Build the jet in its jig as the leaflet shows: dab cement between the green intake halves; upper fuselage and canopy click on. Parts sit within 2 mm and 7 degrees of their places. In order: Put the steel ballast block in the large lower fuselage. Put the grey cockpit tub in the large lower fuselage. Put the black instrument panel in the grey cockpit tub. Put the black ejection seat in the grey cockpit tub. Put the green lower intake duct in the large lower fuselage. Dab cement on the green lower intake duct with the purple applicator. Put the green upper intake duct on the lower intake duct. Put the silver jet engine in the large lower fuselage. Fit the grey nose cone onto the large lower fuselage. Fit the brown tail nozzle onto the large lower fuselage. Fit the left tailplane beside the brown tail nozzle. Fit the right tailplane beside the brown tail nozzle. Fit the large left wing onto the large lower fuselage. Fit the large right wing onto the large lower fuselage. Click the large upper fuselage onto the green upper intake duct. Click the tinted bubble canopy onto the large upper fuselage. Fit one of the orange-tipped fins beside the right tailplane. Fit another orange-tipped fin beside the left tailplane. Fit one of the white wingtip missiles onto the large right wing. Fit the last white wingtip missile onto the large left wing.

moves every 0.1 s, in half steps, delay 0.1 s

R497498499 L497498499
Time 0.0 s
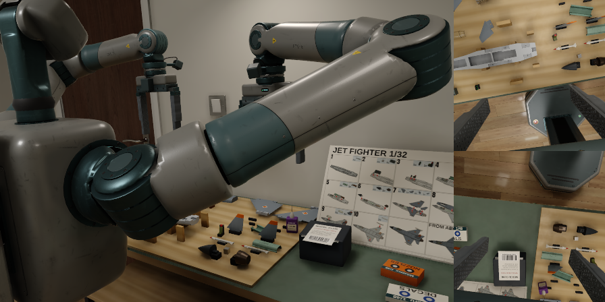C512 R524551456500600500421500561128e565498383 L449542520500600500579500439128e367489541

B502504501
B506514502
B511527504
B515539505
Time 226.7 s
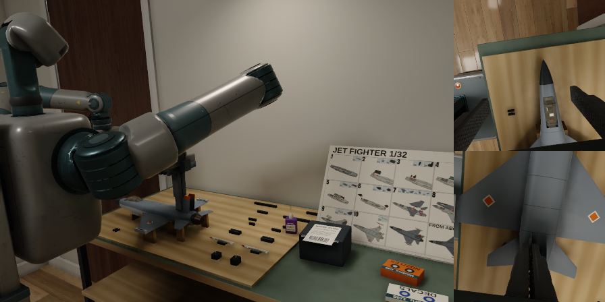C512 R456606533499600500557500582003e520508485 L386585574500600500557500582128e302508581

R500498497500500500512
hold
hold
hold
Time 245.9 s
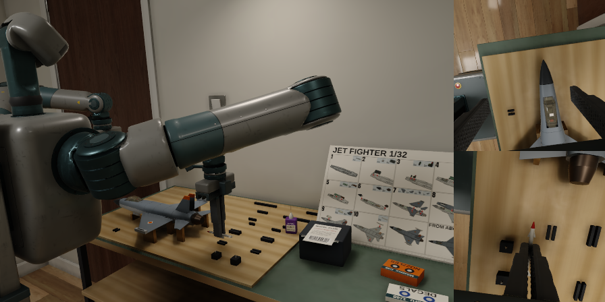C512 R485615499501600500558500582005e544518443 L386585574500600500557500582128e302508581

R371478524e444478629
R369482526
R369484526501498502500
R369488526
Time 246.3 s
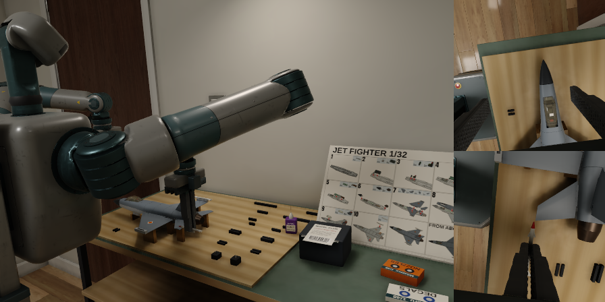C512 R463611503501600499558500582005e535513465 L386585574500600500557500582128e302507581

R370488527e409492622
R372490526e400490616
R373490525e396488607
R388490522e405494588
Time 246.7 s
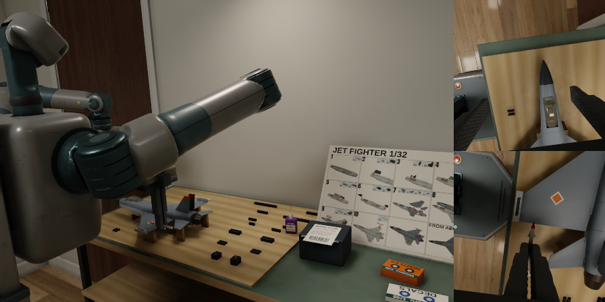C512 R442610508501600500557500582005e520511487 L386585574500600500557500582128e302508581

R409492517
R445494509
R472496502
hold
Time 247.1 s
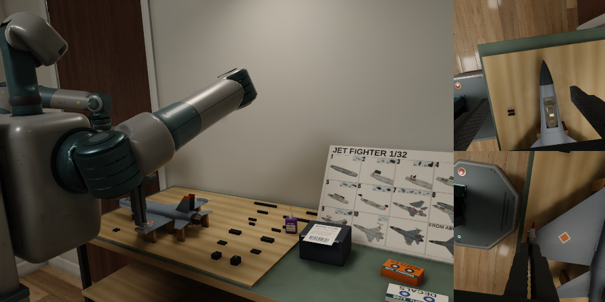C512 R427609511501600500557500582005e505510500 L386585574500600500557500582128e302507581

hold
hold
hold
R500504497
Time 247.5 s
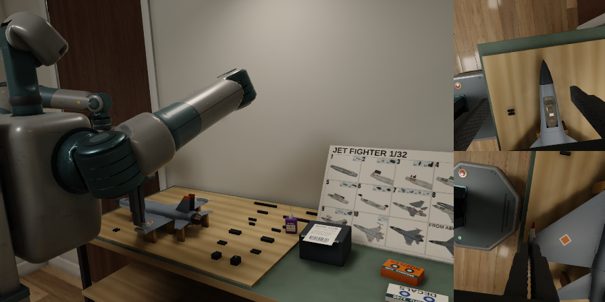C512 R427608511500600500557500582005e505510500 L386585574500600500557500582128e302507581

R502508499502502499500
R502510499
R500508497
R500508497
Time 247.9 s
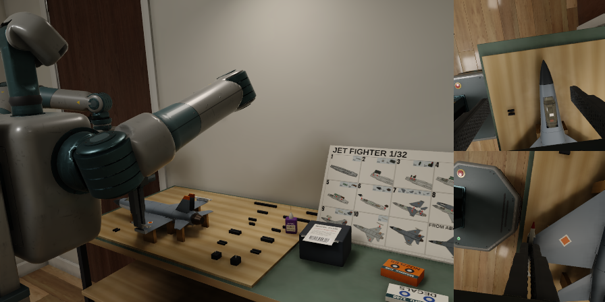C512 R427610512501600501558499582005e504511501 L386585574500600500557500582128e302507581

R500506497
R500506497
R500506497
R500506497
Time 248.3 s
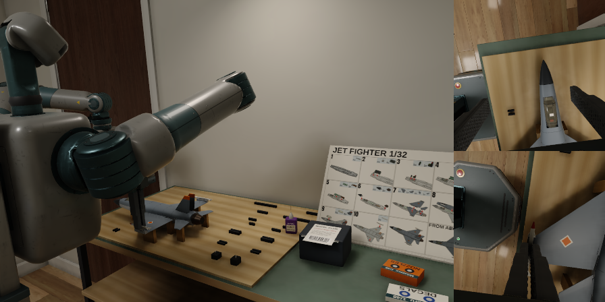C512 R427611512501600501558499582005e504512501 L386585574500600500557500582128e302507581

R500508497
hold
hold
hold
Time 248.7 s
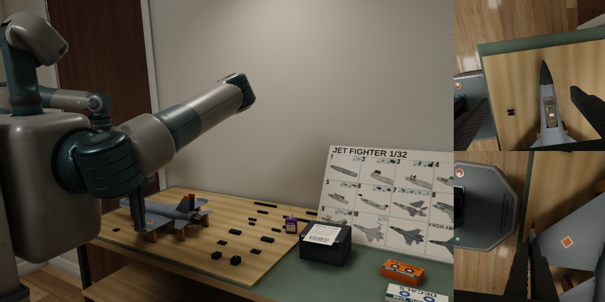C512 R427612512501600501558499582005e504513502 L386585574500600500557500582128e302507581

hold
hold
hold
R502498496
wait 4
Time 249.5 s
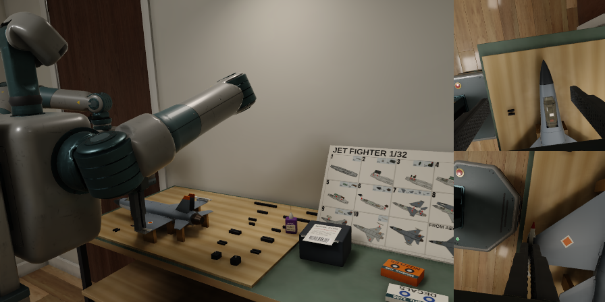C512 R427612511501600501558499582005e504513501 L386585574500600500557500582128e302507581

R500498497500500500540
R500498497500500500540
R500498497500500500540
R499500498500500500540
R499500498500500500540
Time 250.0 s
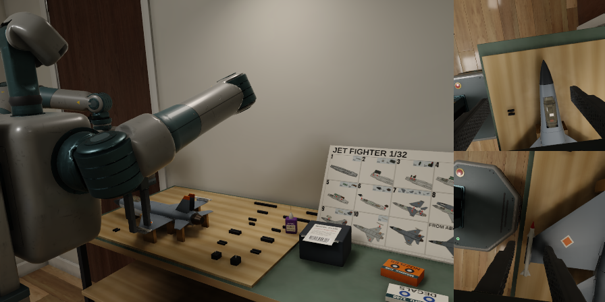C512 R427612511501600500558499582045e504513501 L386585574500600500557500582128e302507581

R500500497500500500540
R500498497500500500540
R500498497500500500535
hold
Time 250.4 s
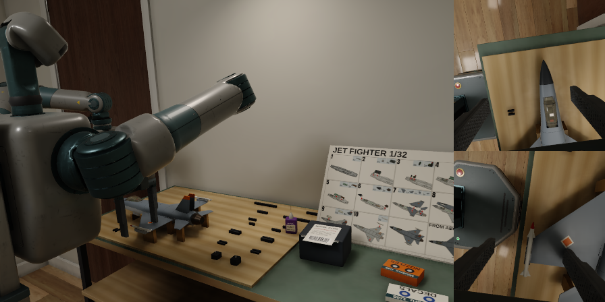C512 R427612511501600500558499582123e504513501 L386585574500600500557500582128e302507581

hold
R500492497
R500482497
R507464500
R516446506
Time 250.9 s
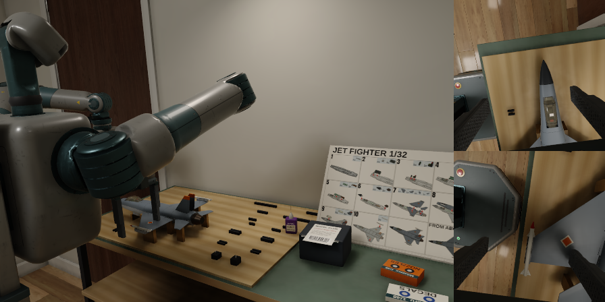C512 R427611511501600500558499582128e504512501 L386585574500600500557500582128e302507581

R532426511
R551410521e542444439
R564400526e551442426
R569396530e551448423
